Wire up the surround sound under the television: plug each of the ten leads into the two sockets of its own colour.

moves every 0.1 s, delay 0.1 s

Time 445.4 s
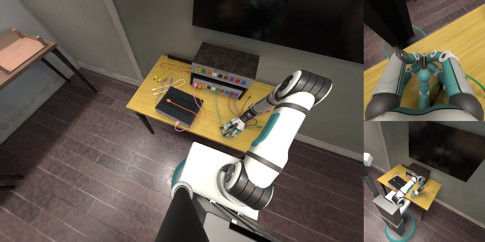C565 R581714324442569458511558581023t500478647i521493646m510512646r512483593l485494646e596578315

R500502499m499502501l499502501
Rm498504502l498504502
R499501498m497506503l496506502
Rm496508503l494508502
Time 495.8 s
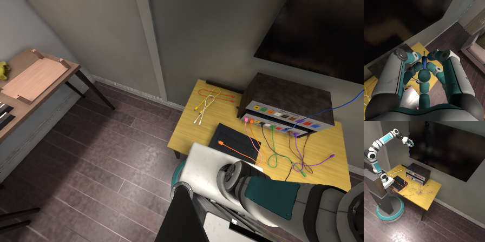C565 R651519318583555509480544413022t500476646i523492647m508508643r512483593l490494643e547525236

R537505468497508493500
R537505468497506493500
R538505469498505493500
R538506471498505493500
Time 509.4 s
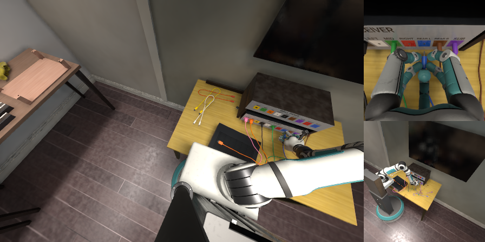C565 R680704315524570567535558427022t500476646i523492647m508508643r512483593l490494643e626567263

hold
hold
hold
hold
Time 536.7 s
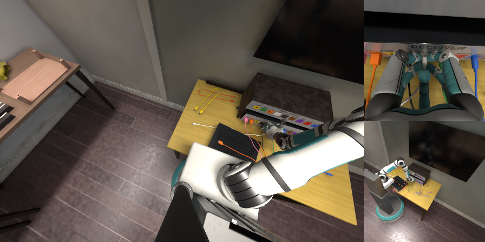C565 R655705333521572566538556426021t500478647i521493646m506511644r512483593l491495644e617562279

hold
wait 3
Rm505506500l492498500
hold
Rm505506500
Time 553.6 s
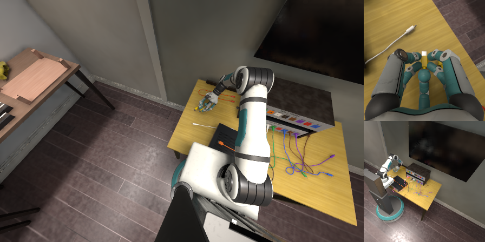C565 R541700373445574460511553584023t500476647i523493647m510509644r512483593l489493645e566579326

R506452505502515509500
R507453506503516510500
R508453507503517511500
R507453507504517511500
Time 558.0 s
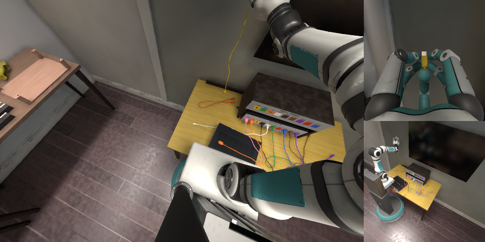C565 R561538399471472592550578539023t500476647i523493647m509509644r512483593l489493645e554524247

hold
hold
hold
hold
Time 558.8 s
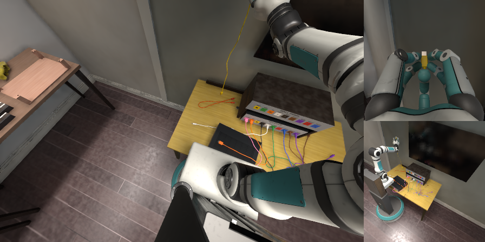C565 R561538399471472592550578539023t500476647i523493647m509509644r512483593l489493645e554524247

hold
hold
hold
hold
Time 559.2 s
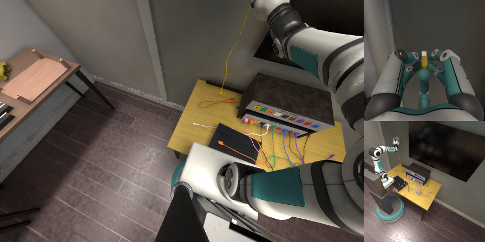C565 R561538399471472592550578539023t500476647i523493647m509509644r512483593l489493645e554524247

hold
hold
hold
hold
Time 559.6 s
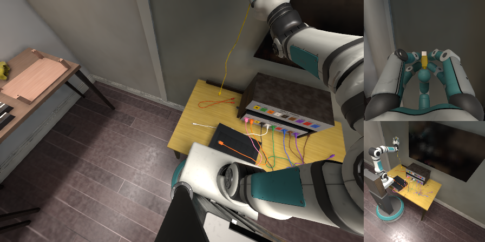C565 R561538399471472592550578539023t500476647i523493647m509509644r512483593l489493645e554524247

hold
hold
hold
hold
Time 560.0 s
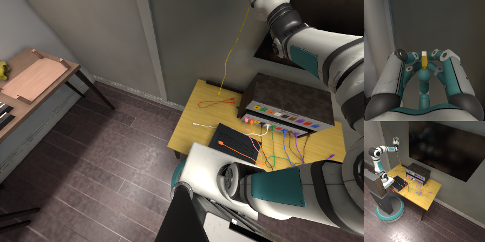C565 R561538399471472592550578539023t500476647i523493647m509509644r512483593l489493645e554524247

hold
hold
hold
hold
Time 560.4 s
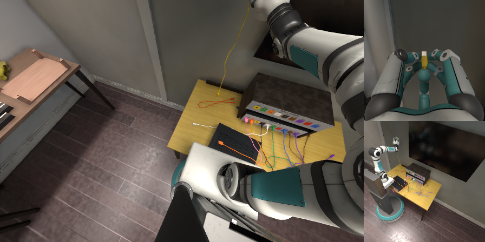C565 R561538399471472592550578539023t500476647i523493647m509509644r512483593l489493645e554524247

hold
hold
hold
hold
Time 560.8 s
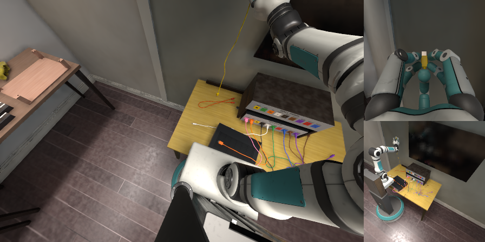C565 R561538399471472592550578539023t500476647i523493647m509509644r512483593l489493645e554524247

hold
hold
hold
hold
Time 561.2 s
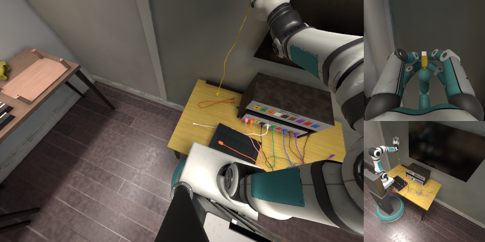C565 R561538399471472592550578539023t500476647i523493647m509509644r512483593l489493645e554524247

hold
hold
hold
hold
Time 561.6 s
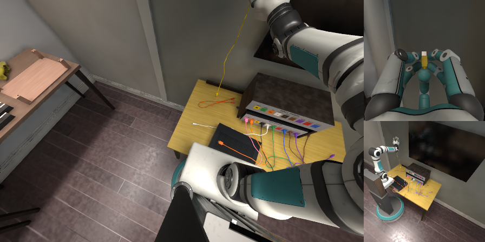C565 R561538399471472592550578539023t500476647i523493647m509509644r512483593l489493645e554524247

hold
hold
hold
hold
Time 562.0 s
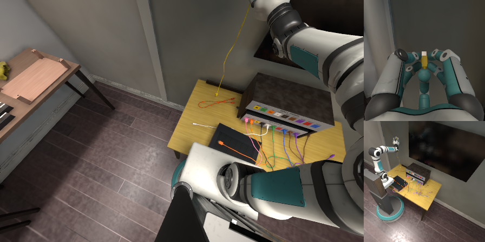C565 R561538399471472592550578539023t500476647i523493647m509509644r512483593l489493645e554524247

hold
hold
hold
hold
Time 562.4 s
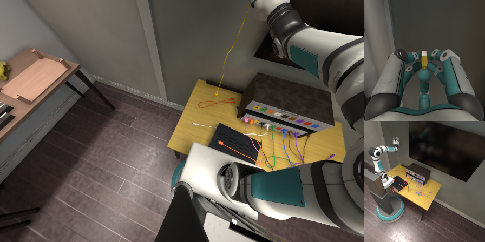C565 R561538399471472592550578539023t500476647i523493647m509509644r512483593l489493645e554524247

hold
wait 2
R498488506498500500500
R495481515495499500500
R491494527493498500500
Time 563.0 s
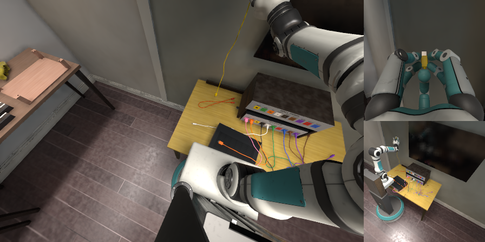C565 R560534401471474592549578538023t500476647i523493647m509509644r512483593l489493645e554524248

R489512535492498501500
R489524534492498501500
R491527527493498500500
R495524517495499500500
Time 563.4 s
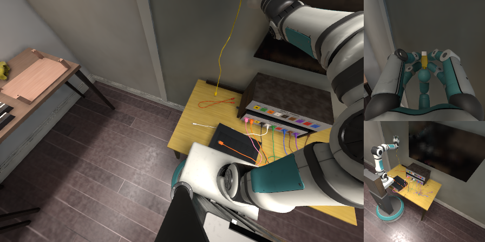C565 R555541415468485594548583529023t500476647i523493647m509509644r512483593l489493645e556526260

R497521509496499500500
R499516503
R500512501498500500500
R500510501498500500500
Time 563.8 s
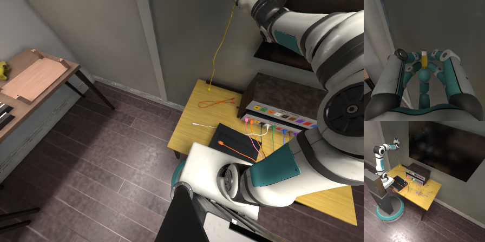C565 R553550420467490594548584526023t500476647i523493647m509509644r512483593l489493645e557527265

R500508500
R500506499499500500500
R501504499
R501504499499499500500
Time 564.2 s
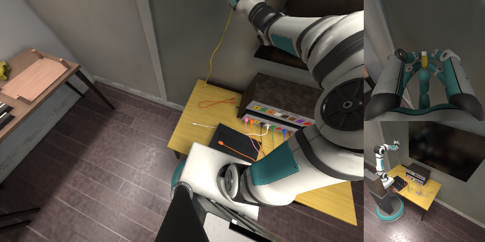C565 R553554420467492594548585524023t500476647i523493647m509509644r512483593l489493645e557527266

R501505499
R501504498499500500500
R501504498
R500504498499500500500
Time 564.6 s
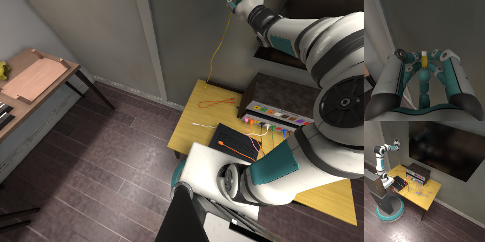C565 R553556421466493594548585523023t500476647i523493647m509509644r512483593l489493645e557527267

R501505498
R501505498
R501505498499500500500
R501504498
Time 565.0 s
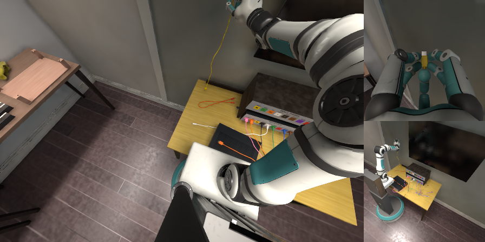C565 R553559421466494594548585522023t500476647i523493647m509509644r512483593l489493645e557527267

R501504498
R501505498499499500500
R501505498
R502504497
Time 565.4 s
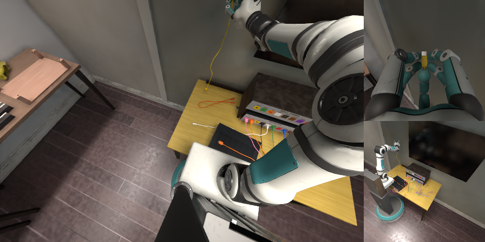C565 R553562420466496594548585521023t500476647i523493647m509509644r512483593l489493645e558527268

R502504497499500500500
R502505497
R501506497499500501500
R502507497499500501500
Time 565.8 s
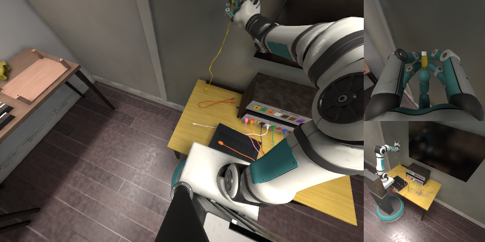C565 R554564420466497594547586520023t500476647i523493647m509509644r512483593l489493645e558527268

R502509496499500500500
R503513494498500500500
R505516492497500500500
R507521489497499500500
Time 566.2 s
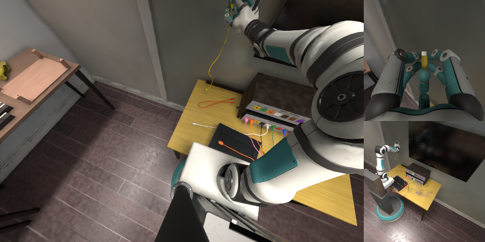C565 R554570418466500594547587518023t500476647i523493647m509509644r512483593l489493645e558528268

R509527485496499500500
R513533480495500500500
R516534476495500500500
R518535476495500500500
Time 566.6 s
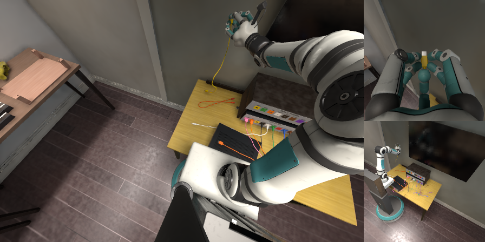C565 R559583412465505594547587512023t500476647i523493647m509509644r512483593l489493645e560527268

R518536477495500500500
R518537478495501500500
R516535480495501500500
R509521487
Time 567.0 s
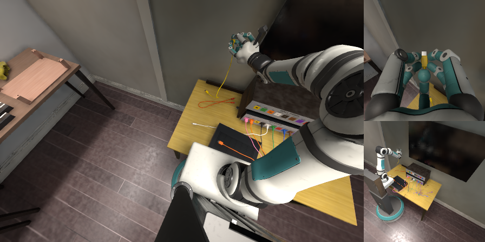C565 R566599402466512593547588505023t500476647i523493647m509509644r512483593l489493645e562528269

R504507495
hold
hold
hold
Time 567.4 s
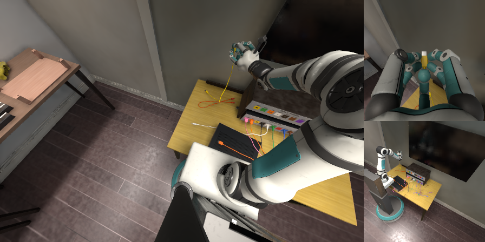C565 R568603401466514593547588504023t500476647i523493647m509509644r512483593l489493645e563528270

hold
hold
hold
R507515491497500500500
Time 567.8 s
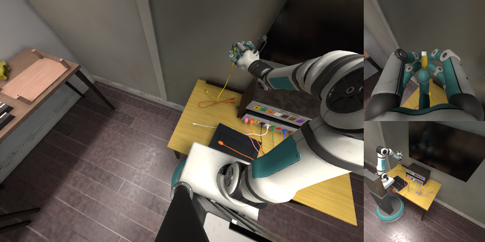C565 R568603401466514593547588504023t500476647i523493647m509509644r512483593l489493645e562528270

R513532484495500500500
R516539482495500501500
R515539483495500500500
R515539483494500500500
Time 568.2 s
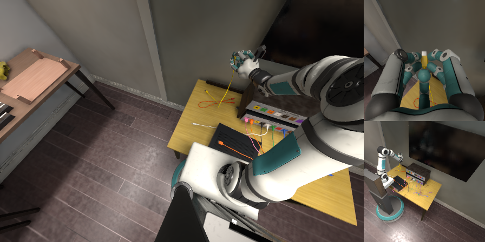C565 R573617395466520592547588498023t500476647i523493647m509509644r512483593l489493645e567530275

R514538482494500500500
R514536480495500500500
R514535478495500500500
R513533475494500501500
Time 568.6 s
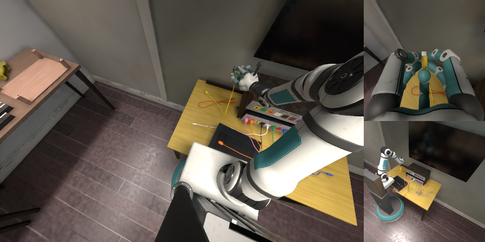C565 R579634387466527590547588491023t500476647i523493647m509509644r512483593l489493645e573534280

R512530471494500501500
R511525466495500500500
R511521463496499500500
R510518461496499501500
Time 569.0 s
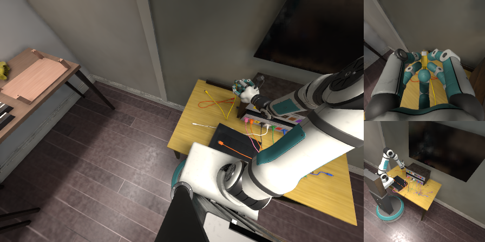C565 R584647374465534587546587484023t500476647i523493647m509509644r512483593l489493645e579536280

R511516460496500501500
R512514460497500500500
R514514460497500499500
R516513461496500500500
